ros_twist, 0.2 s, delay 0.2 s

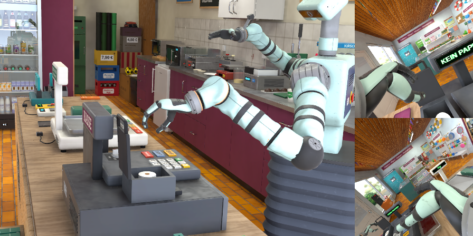R 424 -93 532, -16 98 -12, 99 15 -5, 81, tips 13 -10 103, 18 89 104, 3 90 105. L 351 629 302, 53 15 -83, -50 -73 -45, 33, tips 13 -15 105, 18 -61 105, 4 -61 106. Camera -237 1742 595, 41 -89 -21, -90 -43 4

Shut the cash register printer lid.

right_twist: {linear: {x: 0.000, y: 0.000, z: 0.000}, angular: {x: 0.00, y: 0.00, z: 0.00}}
right_gripper: {position: 0.081}
right_thumb: {thumb_x: 0.000, thumb_y: 0.000, thumb_z: 0.000}
right_index: {index_x: 0.000, index_y: 0.000, index_z: 0.000}
right_middle: {middle_x: 0.000, middle_y: 0.000, middle_z: 0.000}
left_twist: {linear: {x: 0.067, y: 0.065, z: 0.088}, angular: {x: 0.67, y: 0.01, z: 0.04}}
left_gripper: {position: 0.022}
left_thumb: {thumb_x: 0.000, thumb_y: -0.016, thumb_z: -0.002}
left_index: {index_x: 0.000, index_y: 0.012, index_z: -0.002}
left_middle: {middle_x: 0.000, middle_y: 0.008, middle_z: -0.003}
